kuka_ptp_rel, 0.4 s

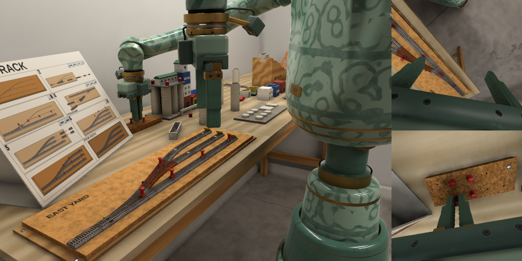R joints 61 38 -68 62 -141 94 32, 540 -339 31, 0 -1 -100, -64 -77 1, 9. L joints 95 48 -101 121 -125 97 -136, 384 191 181, 1 0 -100, 0 100 0, 110. Torso joints 425. Base. Camera 462 708 318, -10 -94 -31, -99 12 -3

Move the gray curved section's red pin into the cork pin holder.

R: PTP_REL {A1 -0.97, A2 -0.54, A3 0.45, A4 -1.13, A5 0.29, A6 -1.65, A7 0.04}
R: GRIP(0.0)
